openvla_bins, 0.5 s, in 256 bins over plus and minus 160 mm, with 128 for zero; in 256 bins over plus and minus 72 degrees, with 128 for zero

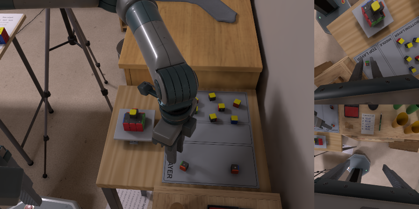R -191 187 386, 5 64 77, -17 76 -62, 128. L 46 126 785, 4 64 77, 50 -68 54, 26. Base. Camera 1603, -5 -64 -77

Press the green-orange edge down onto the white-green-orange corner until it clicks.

128 128 128 128 128 128 255 129 129 128 128 128 128 52 128 128 128
